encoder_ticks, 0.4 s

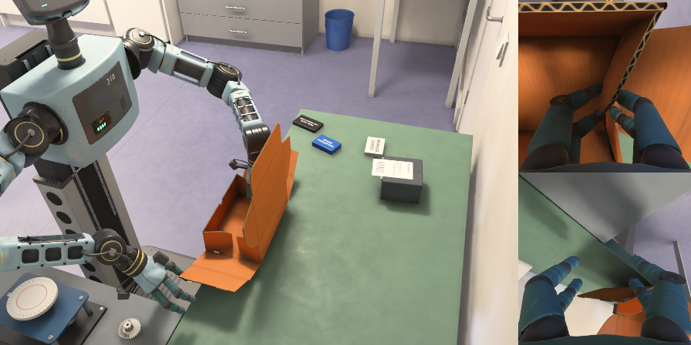R joints 40 87 -73 128 39 -36 -72, 436 -287 850, 56 20 -80, -64 72 -27, 67, tips 19 -42 131, 19 42 131, -19 44 131, -19 -42 131. L joints 58 26 -72 85 62 -89 -36, 487 101 819, -1 0 -100, 0 100 0, 0, tips 18 5 130, 19 -9 130, -19 -2 128, -19 13 129. Torso joints 700. Base. Camera 896 -790 1770, -31 69 -65, 93 36 -7
2499,3033,1220,3503,2492,1640,1226,67,19,-42,131,19,42,131,-19,44,131,-19,-42,131,2704,2348,1225,3010,2755,1032,1639,0,18,5,130,19,-9,130,-19,-2,128,-19,13,129,700,0,0,2048

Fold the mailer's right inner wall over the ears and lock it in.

2576,3008,1281,3435,2999,1578,985,67,19,-42,131,19,42,131,-19,39,131,-19,-42,131,2683,2395,1204,3113,2667,1077,1705,0,19,-6,126,19,7,123,-19,6,123,-19,2,125,699,0,0,2048
